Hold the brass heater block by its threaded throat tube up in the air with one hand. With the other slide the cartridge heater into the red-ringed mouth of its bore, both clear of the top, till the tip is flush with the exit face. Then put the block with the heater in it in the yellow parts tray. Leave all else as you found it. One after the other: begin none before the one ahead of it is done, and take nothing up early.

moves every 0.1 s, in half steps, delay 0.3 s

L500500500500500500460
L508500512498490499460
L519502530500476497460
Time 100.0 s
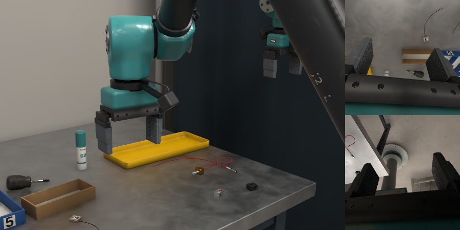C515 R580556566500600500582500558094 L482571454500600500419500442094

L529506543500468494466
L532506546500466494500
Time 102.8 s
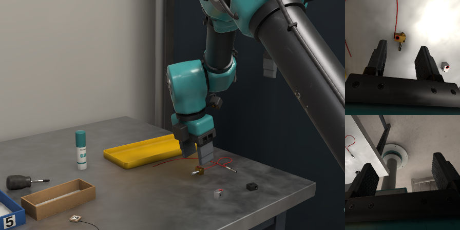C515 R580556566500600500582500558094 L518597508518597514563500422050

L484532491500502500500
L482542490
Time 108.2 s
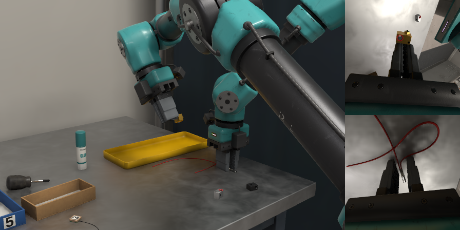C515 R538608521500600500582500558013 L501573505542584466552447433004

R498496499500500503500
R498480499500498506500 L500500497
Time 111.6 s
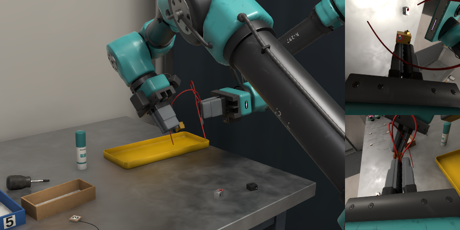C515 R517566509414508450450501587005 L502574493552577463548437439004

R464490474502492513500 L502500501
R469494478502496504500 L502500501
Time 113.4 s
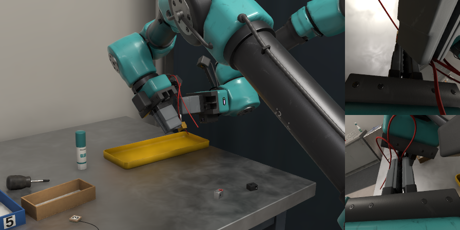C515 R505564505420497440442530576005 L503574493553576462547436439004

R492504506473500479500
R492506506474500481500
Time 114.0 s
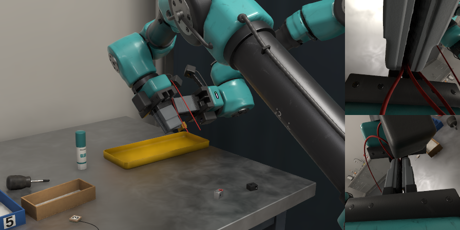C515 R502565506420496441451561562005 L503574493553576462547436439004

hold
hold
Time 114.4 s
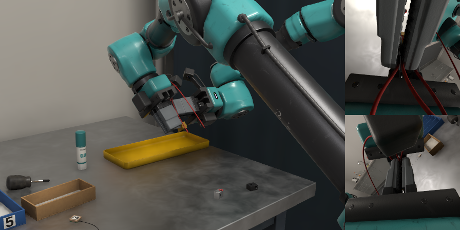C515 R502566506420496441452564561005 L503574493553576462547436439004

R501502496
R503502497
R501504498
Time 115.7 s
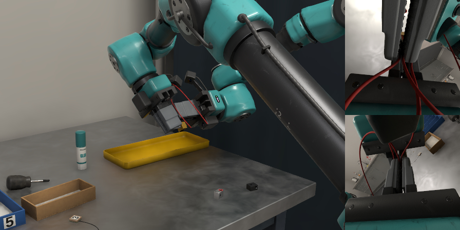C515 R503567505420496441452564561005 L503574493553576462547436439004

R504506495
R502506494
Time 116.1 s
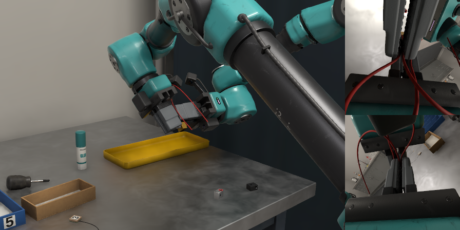C515 R504568504419496441452564561005 L503575493553575462547436439004

hold
hold
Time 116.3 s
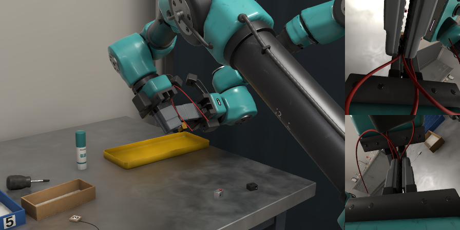C515 R504569504419496441452564561005 L503575493553575462547436439004

hold
R500500500501500498517
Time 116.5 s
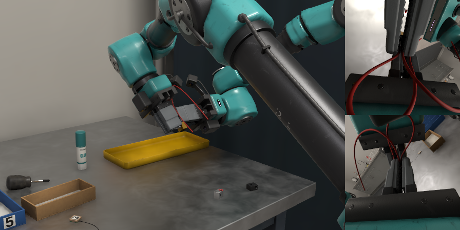C515 R504569504420496441452564561005 L503574493553576462547436439004

hold
hold
hold
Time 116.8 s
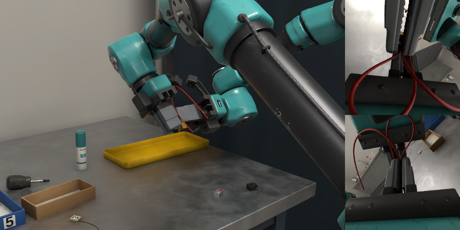C515 R504569503420496441452564561005 L503574493553576462547436439004

R511500509
R532500525
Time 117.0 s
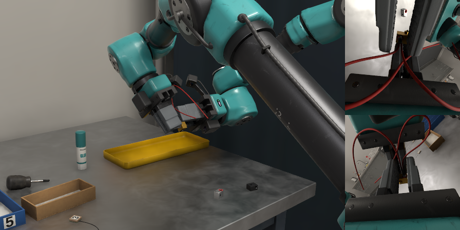C515 R504569503420497441453564561022 L503574494553576462547436439004

R554502541
R568504550
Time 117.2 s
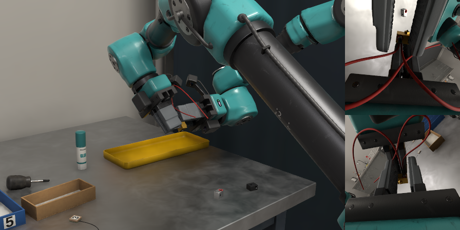C515 R505570504420497441453564561022 L503574493553576462547436439004

R559504542
R529500522
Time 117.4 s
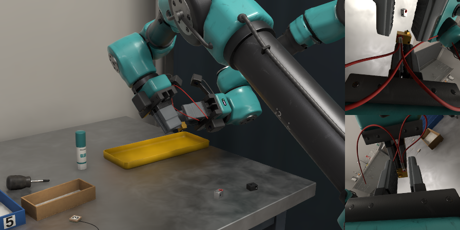C515 R509569507420497441453564561022 L503574493553576462547436439004

hold
hold
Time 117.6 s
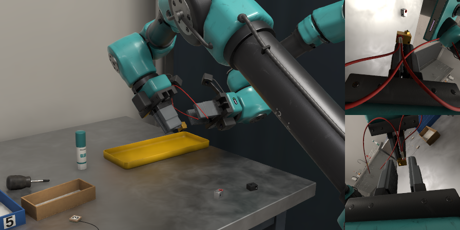C515 R516570513419497441453564561022 L503574493553576462547436439004

hold
L486502525510500506500
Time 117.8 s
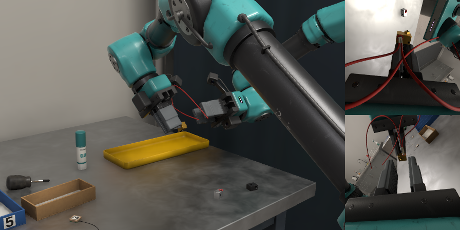C515 R518570514420497441453564561022 L503574493553576462547436439004

L472506555520500514500
L460510574524500518500
L455516583528500519500
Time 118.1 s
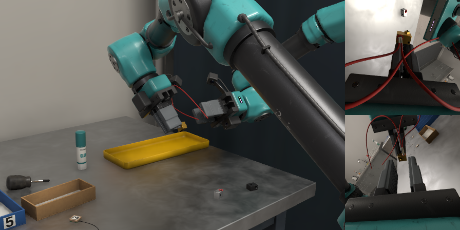C515 R518570514420497441453564561022 L502574494553576463548437439004

L454522587531498522500
L453528589533498523500
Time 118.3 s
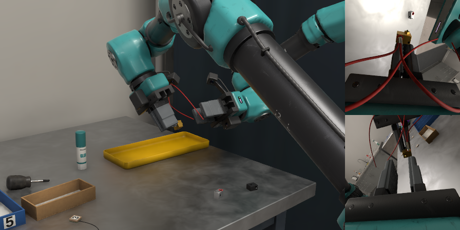C515 R518570514420497441453564561022 L499575501548582469551445434004

L453536586533500523500
L456546581533500523500
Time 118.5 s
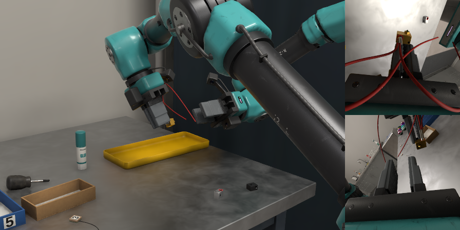C515 R518570514420497441453564561022 L493577510542588478555456429004

L464558572531500522500
L470564559530500520500
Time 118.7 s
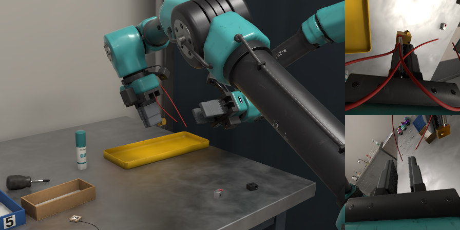C515 R518570514419497441453564561022 L488580520535593489558470425004

L482558537521498515500
L492546519513498509500
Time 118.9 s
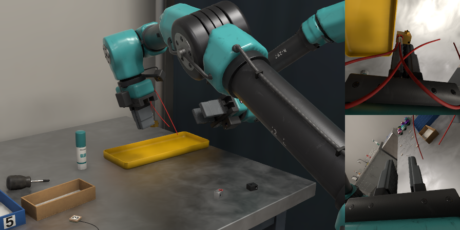C515 R518570514419497441453564561022 L484586528527596500560484422004

L498526509
hold
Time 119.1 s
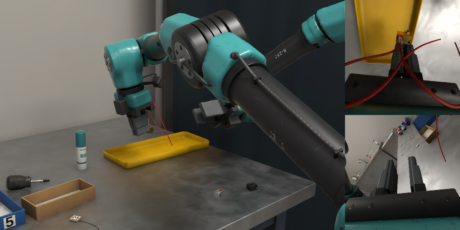C515 R518570514420497441453564561022 L481593534520597510561495421004

hold
hold
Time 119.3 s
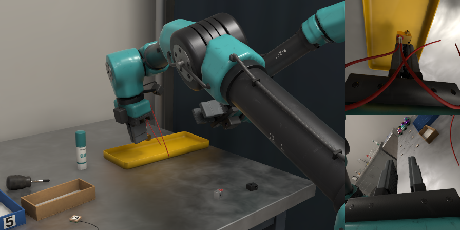C515 R518570514420497441453564561022 L481597535518598513561500421004

hold
hold
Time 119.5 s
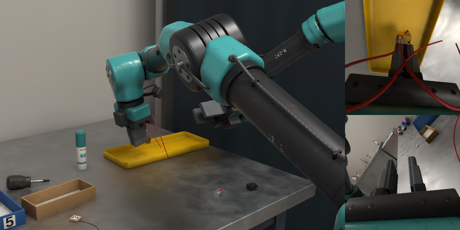C515 R518570514420497441453564561022 L481597535518597514561500421004

hold
L502516501
L502534501
L502540501
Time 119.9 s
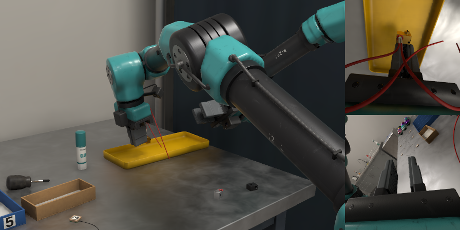C515 R518570514420497441453564561022 L481597535518597514561500421004

L502532501
L499524502
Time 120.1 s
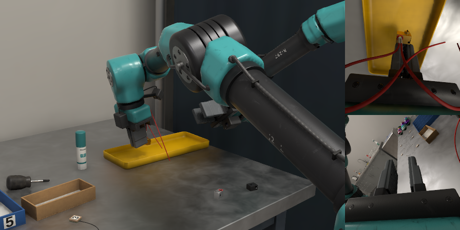C515 R518570514420497441453564561022 L481600535518597514561500421004

L499516502
L500508500
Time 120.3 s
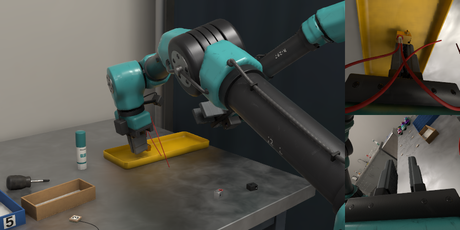C515 R518570514420497441453564561022 L481605536518597514561500421004

hold
hold
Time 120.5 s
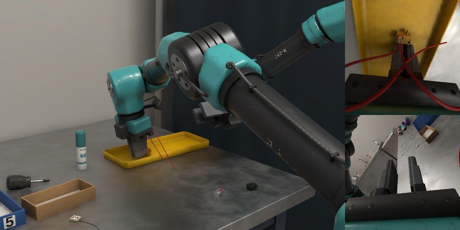C515 R518570514420497441453564561022 L481606536518597514561500421004

hold
L500500500500500500513
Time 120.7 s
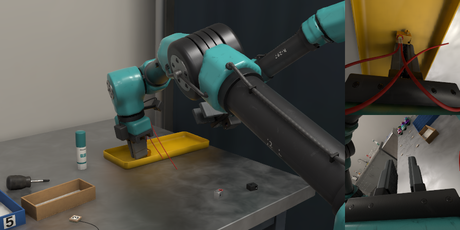C515 R518570514420497441453564561022 L481606536518597514561500421004

hold
hold
hold
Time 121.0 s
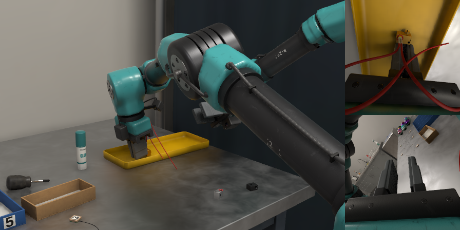C515 R518570514420497441453564561022 L481606536518597514561500421005

L500498500
L498486499
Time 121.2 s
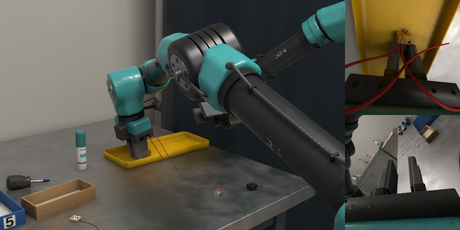C515 R518570514420497441453564561022 L481606536518597514561500421017

L495472496
L492454493
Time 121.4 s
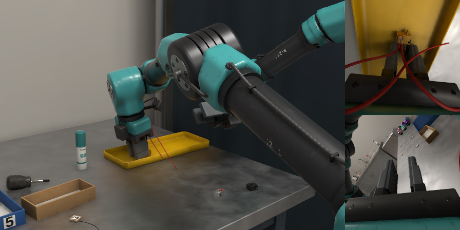C515 R518570514420497441453564561022 L481606536518597514561500421017

L491438492
L489420491
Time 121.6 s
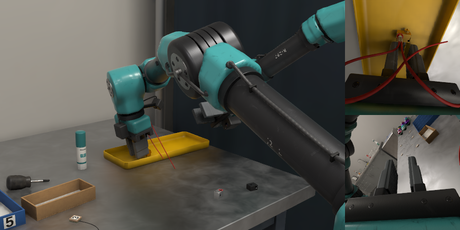C515 R518570514420497441453564561022 L481604535518597514561500421017

L488406490
L488402490
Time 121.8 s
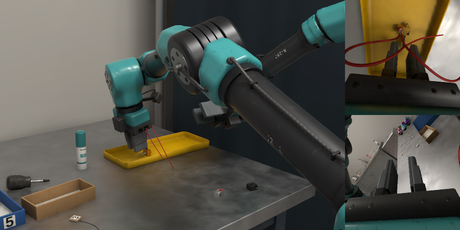C515 R518570514420497441453564561022 L480599535518597514561500421017

L486402488
L486410488
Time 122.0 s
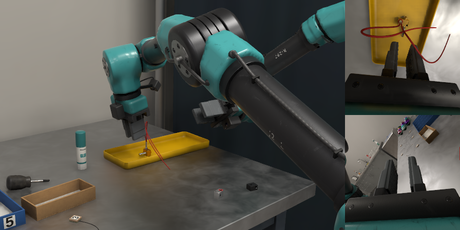C515 R518570514420497441453564561022 L478587533518597514561500421017

L486416488
L492450493
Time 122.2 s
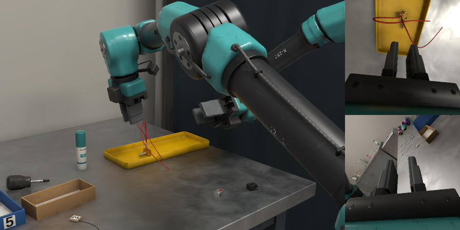C515 R518570514420497441453564561022 L477576532517597514561500421017

hold
hold
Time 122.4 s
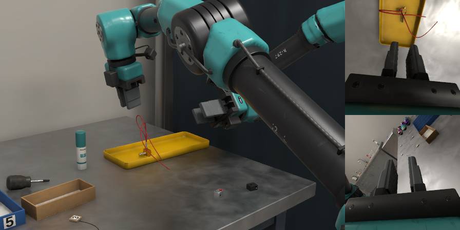C515 R518570514420497441453564561022 L475567531517597514561500421017

hold
hold
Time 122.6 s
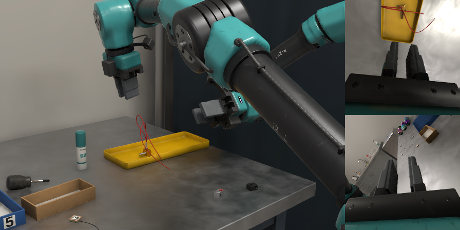C515 R518570514420497441453564561022 L475564531517597514561500421017

hold
hold
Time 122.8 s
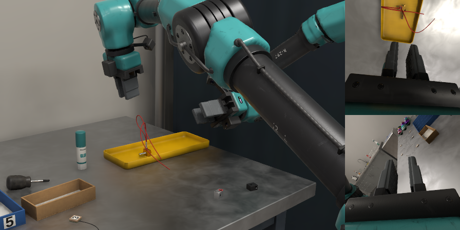C515 R518570514420497441453564561022 L475565531518597514561500421017

hold
hold
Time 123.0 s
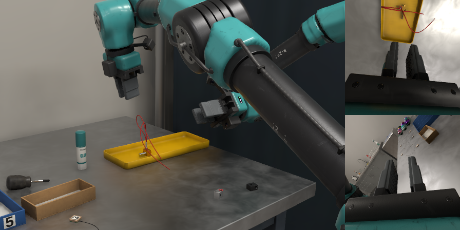C515 R518570514420497441453564561022 L475565531518597514561500421017

hold
hold
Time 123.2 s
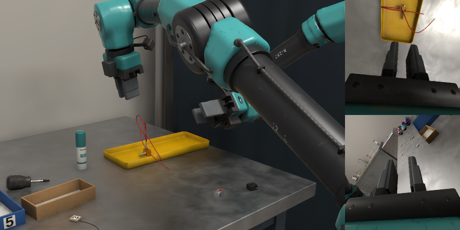C515 R518570514420497441453564561022 L475565531518597514561500421017

hold
hold
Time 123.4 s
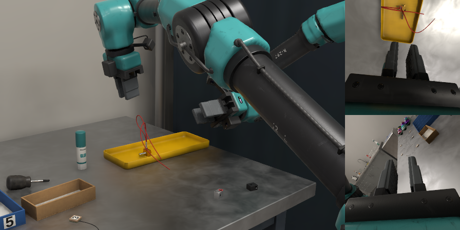C515 R518570514420497441453564561022 L475565531518597514561500421017

done
